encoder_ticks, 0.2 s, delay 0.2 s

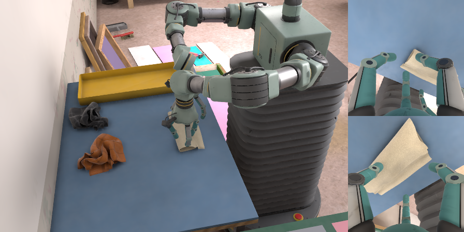R joints 98 10 -106 104 -109 89 47, 416 19 66, -4 -1 -100, -94 -33 4, 108, tips 0 -62 147, 53 31 147, -53 31 147. L joints 113 39 -122 112 -103 79 17, 468 202 98, 3 0 -100, 89 -45 2, 49, tips 0 32 147, 28 -16 146, -28 -16 146. Torso joints 311. Base. Camera 619 1151 961, -10 -78 -62, -98 16 -5
3162,2158,844,3228,804,3057,2577,108,0,-62,147,53,31,147,-53,31,147,3332,2489,655,3320,872,2947,2246,49,0,32,147,28,-16,146,-28,-16,146,311,0,0,2048

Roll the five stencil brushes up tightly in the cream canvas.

3155,2137,850,3191,793,3060,2635,108,0,-62,147,54,31,147,-54,31,147,3319,2453,647,3172,891,2921,2149,49,0,32,147,28,-16,146,-28,-16,146,311,0,0,2048
